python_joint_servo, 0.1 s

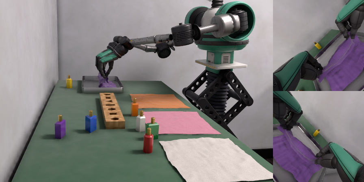R joints 44 24 -23 74 37 -64 -4, 651 -211 87, 5 4 -100, 95 30 6, 0, tips 15 43 125, 22 55 127, 4 51 127, -12 47 122, -28 49 109. L joints 80 11 -91 63 47 -51 55, 646 -32 88, 7 -3 -100, -97 22 -7, 0, tips 14 -40 124, 21 -49 125, 2 -48 126, -12 -47 122, -28 -50 109. Torso joints 289. Base. Camera 767 1430 370, -20 -95 -24, -98 19 5
right.servo_j([0.772, 0.412, -0.406, 1.288, 0.650, -1.119, -0.061])
right.gripper.move(0.000)
right.move_thumb(0.015, 0.043, 0.125)
right.move_index(0.022, 0.055, 0.127)
right.move_middle(0.004, 0.051, 0.127)
right.move_ring(-0.012, 0.047, 0.122)
right.move_little(-0.028, 0.049, 0.109)
left.servo_j([1.399, 0.199, -1.592, 1.101, 0.813, -0.887, 0.955])
left.gripper.move(0.000)
left.move_thumb(0.014, -0.040, 0.124)
left.move_index(0.021, -0.049, 0.125)
left.move_middle(0.002, -0.048, 0.126)
left.move_ring(-0.012, -0.047, 0.122)
left.move_little(-0.028, -0.050, 0.109)
torso.move(0.289)
base.move(0.000, 0.000, 0.000)

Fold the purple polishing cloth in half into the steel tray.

right.servo_j([0.771, 0.428, -0.397, 1.351, 0.636, -1.146, -0.031])
right.move_thumb(0.021, 0.087, 0.101)
right.move_index(0.018, 0.029, 0.114)
right.move_middle(0.005, 0.037, 0.119)
right.move_ring(-0.012, 0.048, 0.122)
left.servo_j([1.427, 0.224, -1.576, 1.156, 0.796, -0.913, 0.961])
left.move_thumb(0.021, -0.078, 0.103)
left.move_index(0.018, -0.026, 0.113)
left.move_middle(0.006, -0.036, 0.119)
left.move_ring(-0.012, -0.048, 0.122)
left.move_little(-0.028, -0.049, 0.109)
